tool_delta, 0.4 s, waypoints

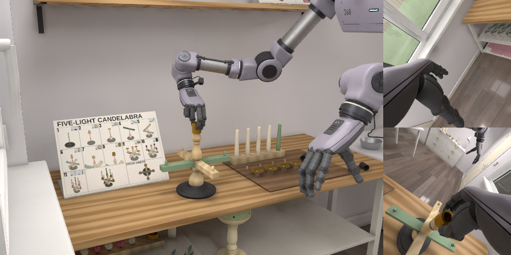R 19 351 1353, -1 100 0, 43 0 -90, 31, tips 15 24 124, 23 71 126, 5 69 125, -11 40 66, -27 38 59. L 295 314 730, 17 97 -14, 98 -16 13, 96, tips 15 12 123, 26 -105 124, 5 -106 125, -16 -106 122, -40 -102 103. Base. Camera 618, 0 26 97, 100 0 0

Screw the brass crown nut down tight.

R502499501500501500482t503527491i499484496m500487495r500500497l500500497 L500500500500500500500 B500500500
